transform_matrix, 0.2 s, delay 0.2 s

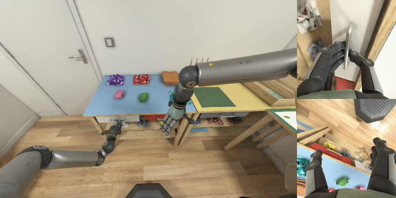R 451 -155 925, 0 0 -100, -59 81 0, 126, tips 0 -75 145, 23 74 147, 0 74 147, -23 74 147. L 618 244 700, 97 -1 -24, 24 1 97, 0, tips 0 7 145, 23 -4 146, 0 -7 147, -23 -3 146. Base. Camera 138 -2 1413, 73 -2 -69, -3 -100 0
right matrix: -0.809 -0.588 -0.001 0.451 -0.588 0.809 -0.004 -0.155 0.003 -0.003 -1.000 0.925; gripper: 0.126; thumb: 0.000 -0.075 0.145; index: 0.023 0.074 0.147; middle: 0.000 0.074 0.147; ring: -0.023 0.074 0.147
left matrix: 0.006 0.238 0.971 0.618 1.000 0.012 -0.009 0.244 -0.014 0.971 -0.237 0.700; gripper: 0.000; thumb: 0.000 0.007 0.145; index: 0.023 -0.004 0.146; middle: 0.000 -0.007 0.147; ring: -0.023 -0.003 0.146
base: 0.000 0.000 0.000

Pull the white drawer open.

right matrix: -0.809 -0.588 0.000 0.451 -0.588 0.809 -0.005 -0.154 0.003 -0.003 -1.000 0.925; thumb: 0.000 -0.076 0.145
left matrix: 0.007 0.237 0.971 0.584 1.000 0.011 -0.010 0.244 -0.014 0.971 -0.237 0.699; gripper: 0.001; thumb: 0.000 -0.025 0.124; index: 0.023 0.010 0.139; middle: 0.000 0.012 0.138; ring: -0.023 0.013 0.138
